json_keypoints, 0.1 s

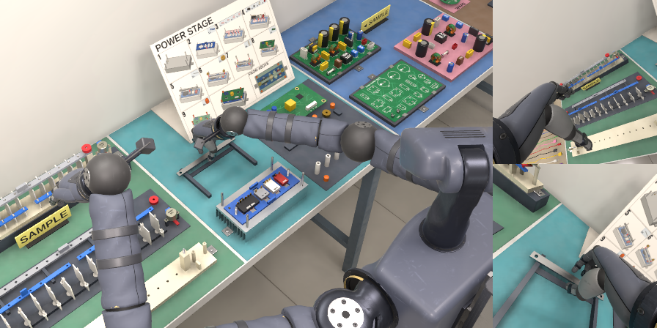R 754 -10 25, 1 0 -100, 100 4 1, 13, tips 14 27 125, 15 66 126, 6 43 74, -10 40 66, -22 39 59. L 540 421 353, 0 0 -100, -99 -17 0, 96, tips 15 12 123, 21 -106 124, 4 -106 125, -13 -107 122, -28 -104 102. Base. Camera -208 688 1333, 49 -44 -75, -65 -76 1
{"right": {"points": [753.2, -9.8, 144.6, 737.5, -10.2, 24.5, 770.4, -8.9, 24.7], "thumb": [14.5, 26.8, 124.8], "index": [15.4, 65.9, 125.6], "middle": [6.2, 43.5, 74.2], "ring": [-9.7, 40.3, 66.0], "little": [-21.5, 39.3, 59.4]}, "left": {"points": [539.8, 420.5, 472.8, 482.6, 410.9, 352.8, 597.0, 430.3, 352.8], "thumb": [15.1, 12.0, 123.1], "index": [21.1, -105.7, 124.2], "middle": [4.0, -106.2, 125.3], "ring": [-12.5, -106.9, 121.5], "little": [-28.1, -104.4, 102.2]}, "base": [0.0, 0.0, 0.000]}

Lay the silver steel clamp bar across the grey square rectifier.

{"right": {"points": [752.9, -9.8, 139.2, 737.2, -10.0, 19.1, 770.2, -8.8, 19.3], "index": [15.0, 66.4, 125.8], "middle": [6.0, 43.5, 73.6], "ring": [-9.7, 40.3, 66.1], "little": [-21.4, 39.3, 59.5]}, "left": {"points": [539.6, 420.4, 472.8, 482.4, 410.8, 352.7, 596.8, 430.2, 352.8]}}
